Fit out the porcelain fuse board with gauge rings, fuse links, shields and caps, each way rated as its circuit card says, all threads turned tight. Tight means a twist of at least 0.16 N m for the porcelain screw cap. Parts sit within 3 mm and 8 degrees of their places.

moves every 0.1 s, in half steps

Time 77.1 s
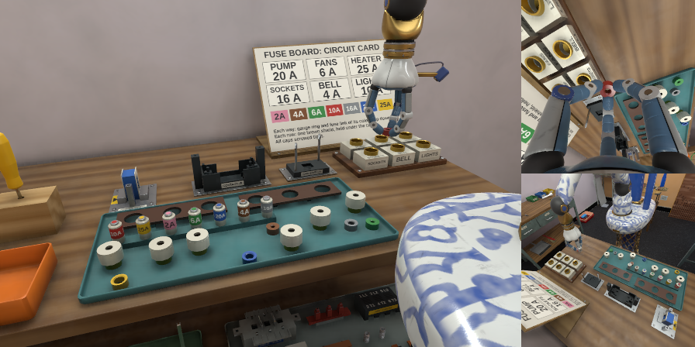C525 R573560435500600499436499423018t500482646i514508647m486508647e572448369

R592504570502510500500
R592506570502510500500
R590510570502512500500
R582516564502514500500
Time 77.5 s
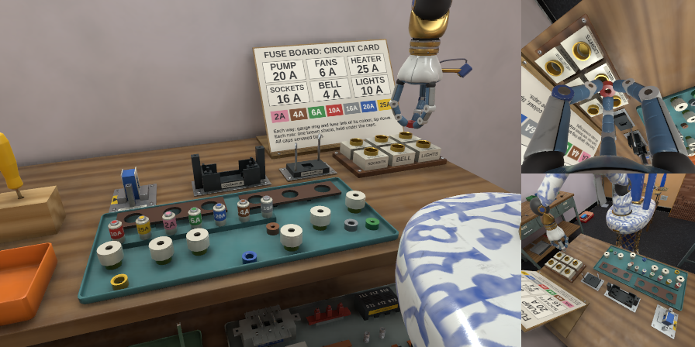C525 R592561449500600499430499429018t500482646i514508647m486508647e581457379

R570522554502516500500
R545526535502514500500
R522528518502512500500e502528520
R508520506
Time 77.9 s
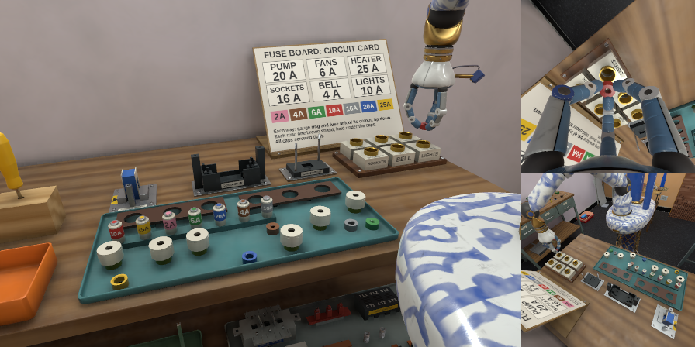C525 R603567457500600500423500436018t500482646i514508647m486508647e586466386

R500512500
R500504498
hold
hold
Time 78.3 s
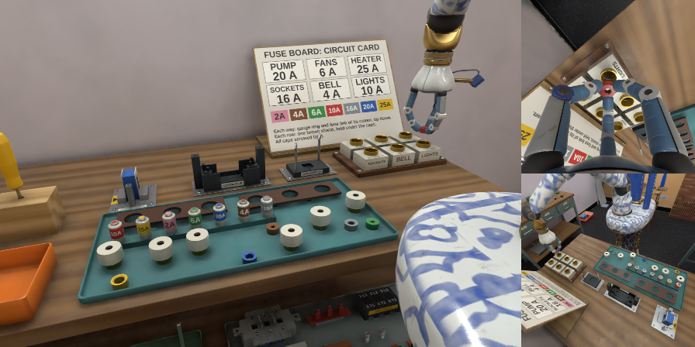C525 R603568457500600500423500437018t500482646i514508647m486508647e586467387

Rm516492491
hold
hold
R500512498
